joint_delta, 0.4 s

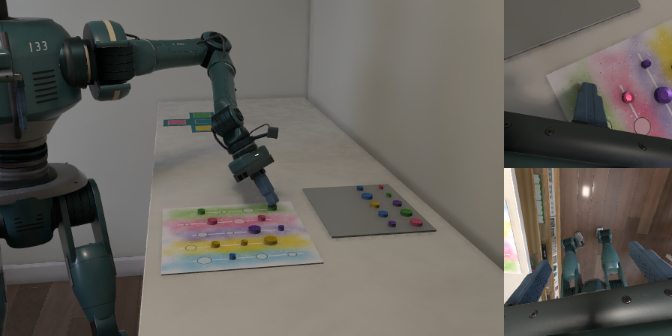R joints 113 28 -85 112 -65 96 -94, 347 -61 281, 0 0 -100, 0 -100 0, 110. L joints 88 114 -120 129 -148 50 75, 302 511 28, 48 32 -82, 55 -83 0, 0. Torso joints 419. Base. Camera 1334 -53 510, -85 42 -33, 45 90 0

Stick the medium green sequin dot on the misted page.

R500498499497500500499500 L501492485491485492514501
